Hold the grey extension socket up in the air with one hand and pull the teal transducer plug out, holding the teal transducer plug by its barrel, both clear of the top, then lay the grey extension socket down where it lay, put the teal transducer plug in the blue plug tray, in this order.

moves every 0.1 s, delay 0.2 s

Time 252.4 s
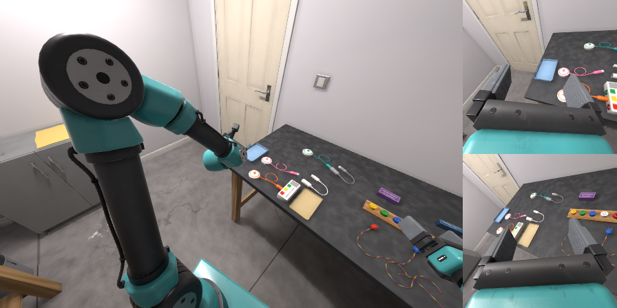C541 R628604296520525595594522474094 L510604396544520588580536452094

hold
R501502507499495495500 L507501502499501503500
R504506518497488487494 L518504504497504508495
R506509527496482480500 L529506506495507511500
R507511533496479475497 L535507507494510511496
R508512535497477473500 L538508507494512511500
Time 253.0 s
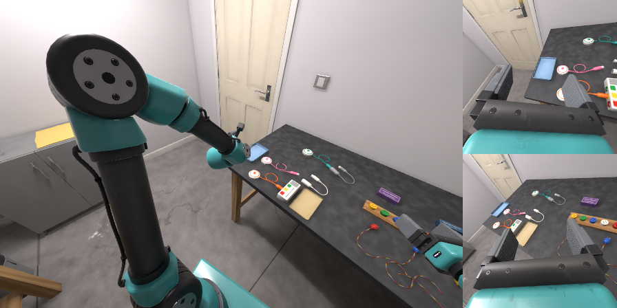C541 R629606303510526596599504489088 L517606398546528585573542447089

R508513537497476471497 L540509507494513511497
R508513536498477470500 L540508507495514510500
R509513536499477470496 L540509508495514509496
R509514536500477471500 L540509508495515508500
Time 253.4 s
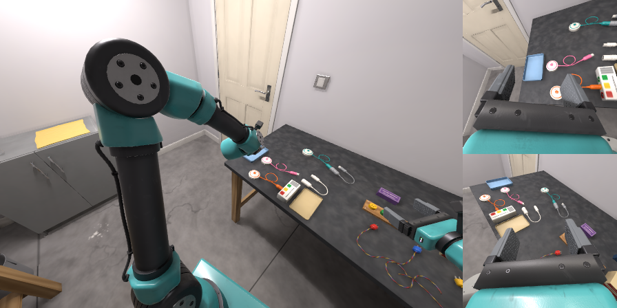C541 R632612319488530594589461524082 L534609401555542572554548431082

R509515536501478471497 L540509507496515507497
R509516536502478469500 L541510507497516507500
R509515535502478470497 L540509507498516506497
R509514533502480472500 L537509507498514505500
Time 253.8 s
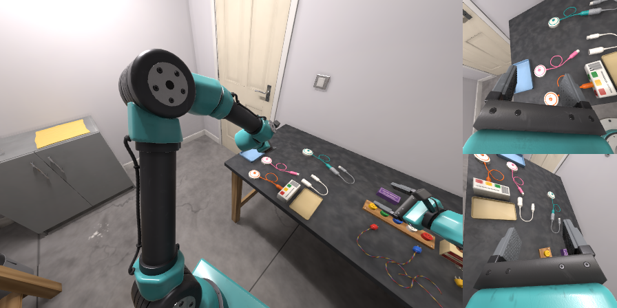C541 R636618334472538588551428547075 L551614405563553556532548419075

R508512528502483476500 L531508506499512504500
R507511524502485479496 L527506505500511503496
R508514527502483477500 L531507506500512502500
R509516532502480474497 L536508507500513501497
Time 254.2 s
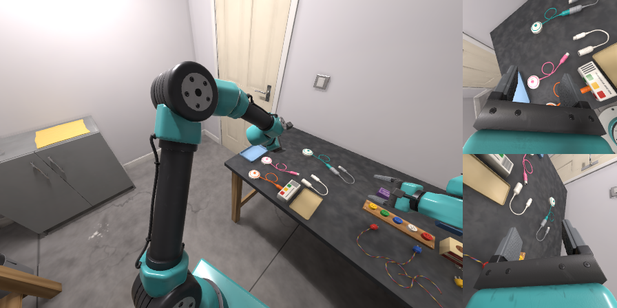C541 R639624347465548580506415553068 L565618407569559543513548413068

R510518536503479472500 L538510507501514501500
R511518537503478470496 L539511507502515501497
R512519537503477470500 L539511508503515501500
R512520537503477470497 L539512508504514500496
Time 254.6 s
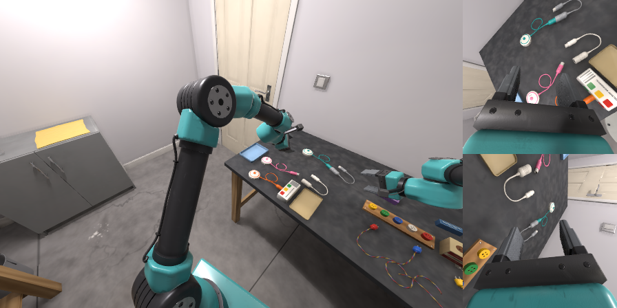C541 R644631362463560571455421543061 L582622410575560529493550414062

R512520537503477470500 L539512508504514499500
R513520538503476470497 L539512508505513499500
R513521538502477471500 L537512508506512498500
R513522538502478471497 L535512507506511498495
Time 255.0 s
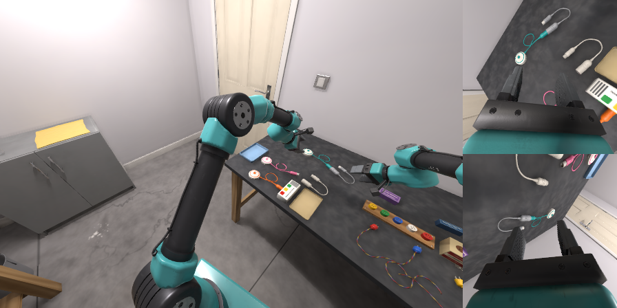C541 R649640378468572561415450515055 L599627414579559516476555420058

R512520535502479473500 L531511507506509497500
R511518533501481475500 L529510506506508497500
R510517530500483477500 L526510507506507497500
R510515526500485480496 L524508506506505498497
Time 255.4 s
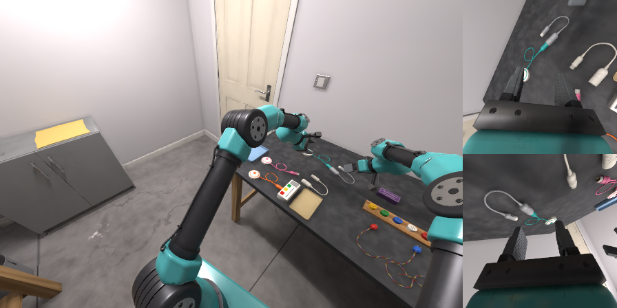C541 R654649394481581555402488484052 L613632417583555509466563430053

R508514523500487483500 L521507505506504498500
R507512519500489485500 L517506504505503498500
R505508513500493490500 L511505503504502498500
L505502501
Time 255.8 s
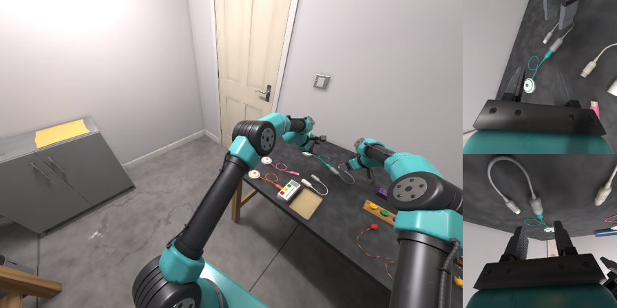C541 R658655404492585552408514463048 L622635419585552508464569438050

R500500501501500499500
R500500500
R500500500500500500497
R500507500500501500500 L500500500
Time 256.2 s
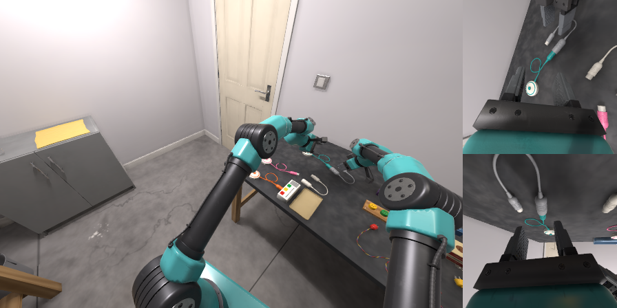C541 R658655405494585552409517461048 L623636419586551508464571439050

R498518502500503500493
R498525504500504500500
R498527505500504500496
R498525506500504500500
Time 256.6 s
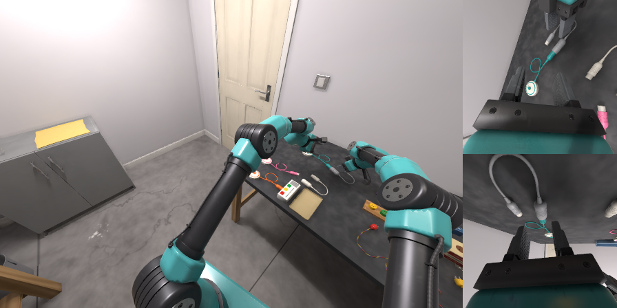C541 R658662406496585552408517464041 L623636419586551508464571439050

R498522508500502500497
R499517509
R500514508500500500495
R500509506
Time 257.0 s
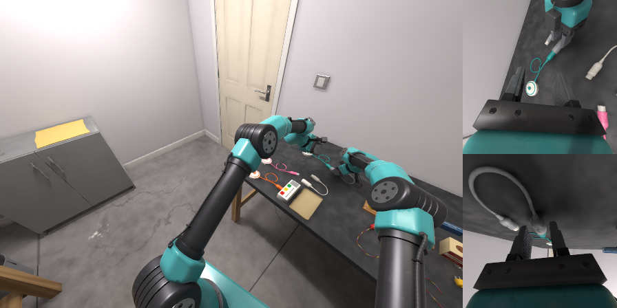C541 R657671410497585552407517467034 L623636419586551508464571439050

R500505503
hold
hold
R500500500500500500471
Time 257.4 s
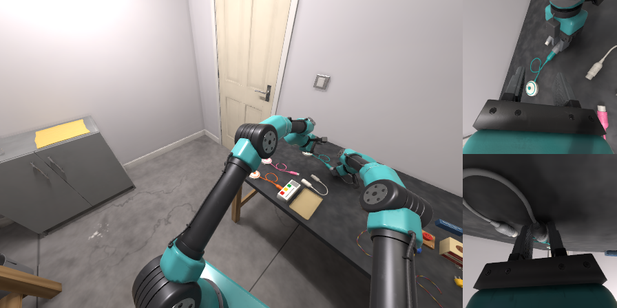C541 R657674411497585552407517467029 L623636419586551508464571439050

hold
hold
hold
hold
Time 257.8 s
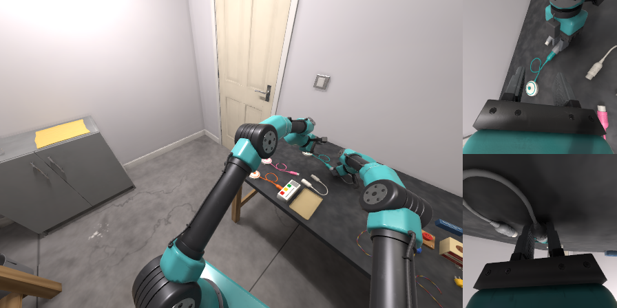C541 R657674411498585552407517467025 L623636419586551508464571439050

hold
R500488500501496499500 L504504499501501499500
R500477500502492497500 L508509497503501498497
R501473500503488496500 L511512496504501498500
R500478500504484495500 L512513497504502497500
R500482500504483495500 L512512497504502497500
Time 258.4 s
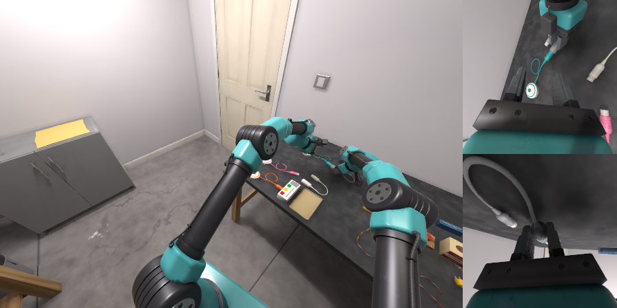C541 R657667411495584554412522458025 L626639418587549509465574443047

R500485500504483495500 L511512497504502498497
R500487500504483495500 L511510496504502498500
R501488500504483495500 L510511497503501497500
R500490499504484495500 L509509497503501497500
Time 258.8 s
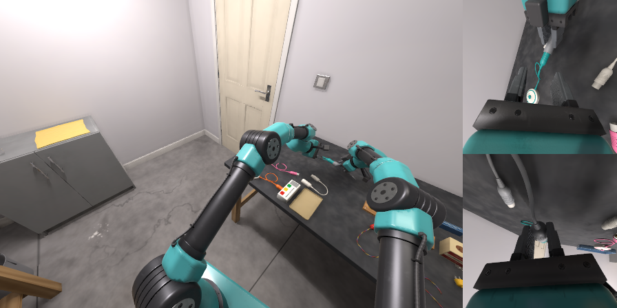C541 R657660411487581557427531439025 L631644417589545509465578448044

R500491499503486496500 L507508498503501498500
R500492500503489497500 L506507498502501499500
R500495500502491498500 L505506499501501499497
R500497500 L504503499
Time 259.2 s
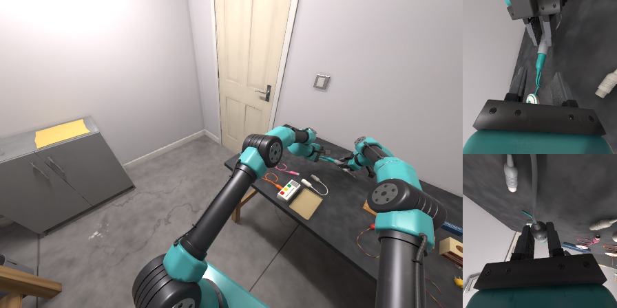C541 R657656411480579557444539427025 L634648416590542509467581452044

hold
R500499500501500500500
hold
hold
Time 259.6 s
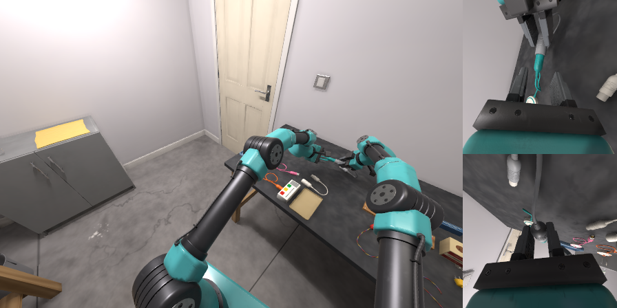C541 R657655411479579558448540425025 L636649415591541509467582452041

hold
L512505502501500501500
L524509504502501502500
L529512503
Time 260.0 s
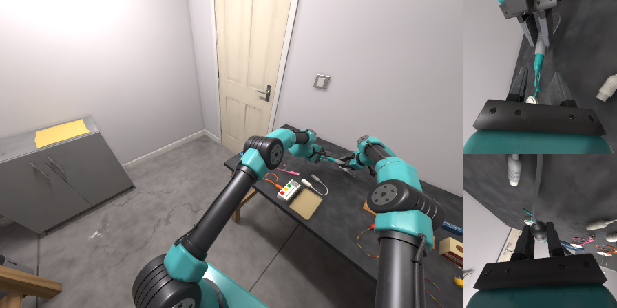C541 R657655411479579558448541425025 L637649416590542509467582453041

L526510503501500501500
L521510502
L515507501
L508504501
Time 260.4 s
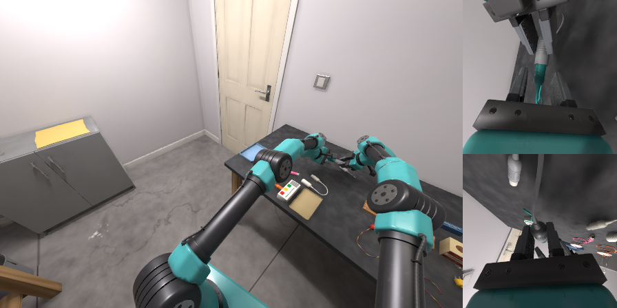C541 R657655411479579558448541425025 L648654417590544509465582454041

hold
hold
L500499500500500500460
hold
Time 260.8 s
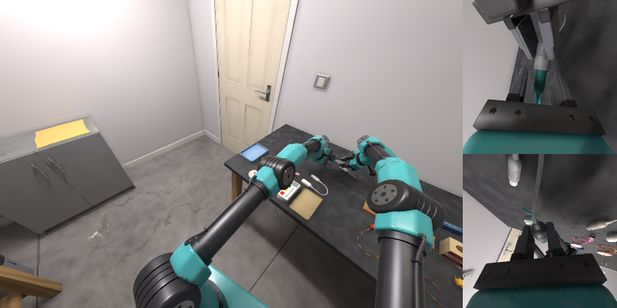C541 R657655411479579558448541425025 L650655417590543509465582454041

L500500500
hold
hold
hold
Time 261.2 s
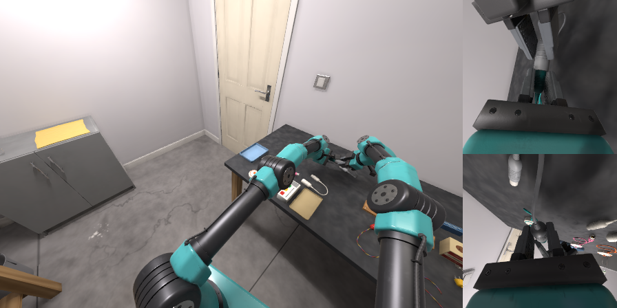C541 R657655411479579558447541425025 L650655417590544509465582454019

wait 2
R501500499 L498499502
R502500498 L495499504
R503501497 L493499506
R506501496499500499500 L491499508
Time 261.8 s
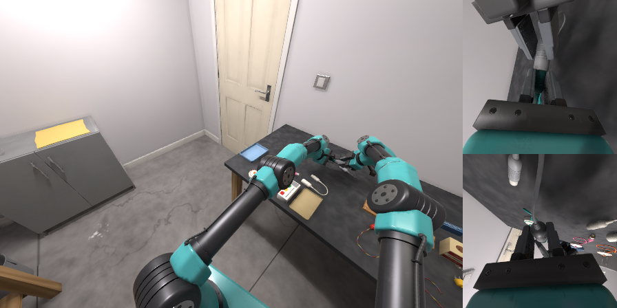C541 R657655411478578558448541425025 L650655417590543508465582454018

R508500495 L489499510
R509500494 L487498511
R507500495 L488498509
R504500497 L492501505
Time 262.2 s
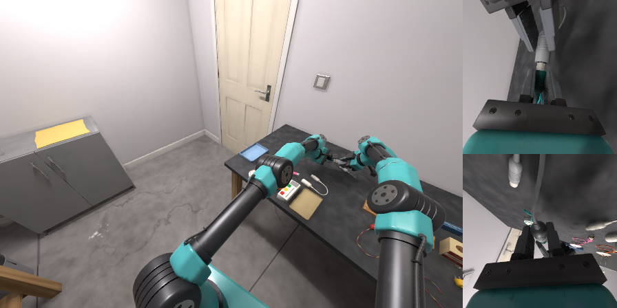C541 R659655410479579557448540425025 L646654420590543509465582454018

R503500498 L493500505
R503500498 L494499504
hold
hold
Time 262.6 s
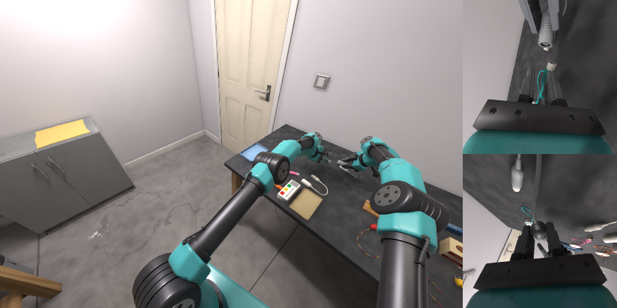C541 R660655409479579557448540425025 L643654423590543509465582454013

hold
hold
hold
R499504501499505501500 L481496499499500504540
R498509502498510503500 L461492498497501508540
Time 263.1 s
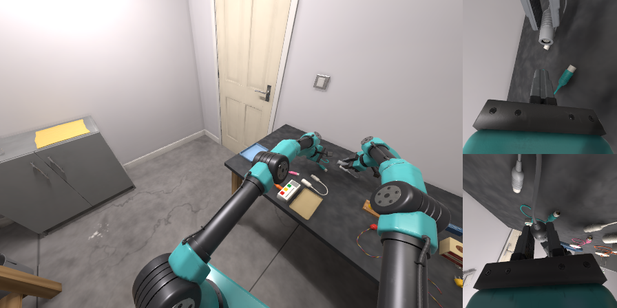C541 R661655409479579557448540425025 L643655423590543509465582454000

R497512502497513504500 L447487498497501509540
R498514502496514505500 L442489497497501510540
R497514502497515505500 L436486497498500509540
R497515503497516504500 L437487497499500509540
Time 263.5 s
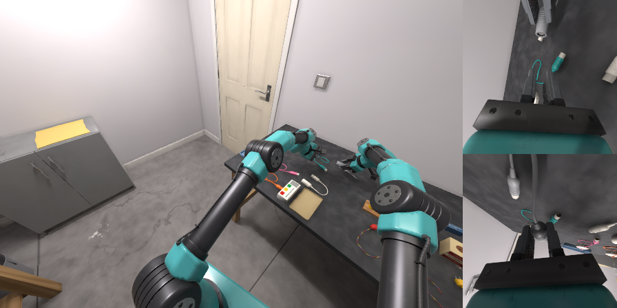C541 R660659409484580557435535432025 L626651422585553507456576452025

R496515502496516504500 L436486497500500508540
R497515502496515505500 L437488497500499508540
R498514502497513504500 L437488497500499507538
R497514502497512504500 L436487497500499507500
